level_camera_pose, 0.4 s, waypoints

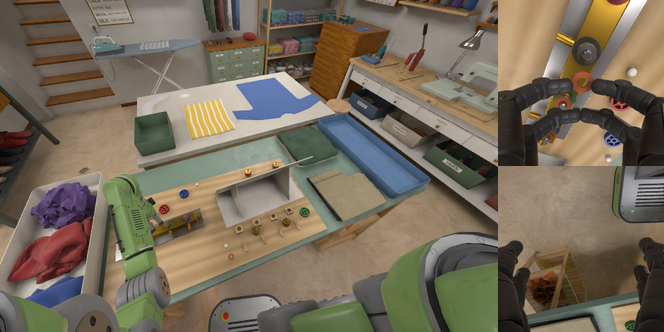R 486 669 47, 0 100 0, -99 0 -10, 126, tips 18 -74 147, 18 74 147, -18 74 147, -18 -74 147. L -393 728 311, 1 100 0, -74 1 68, 17, tips 18 17 131, 18 -16 131, -18 -6 130, -18 6 130. Base. Camera 828, 0 76 65, 100 0 0
R622667262500600500401500490126t500500500i500500500m500500500r500500500 L402682328501600500426501568017t500500500i500500500m500500500r500500500 B500500500

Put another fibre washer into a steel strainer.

L400683328500600500426500568002t500496498i500507497m500504498r500496498
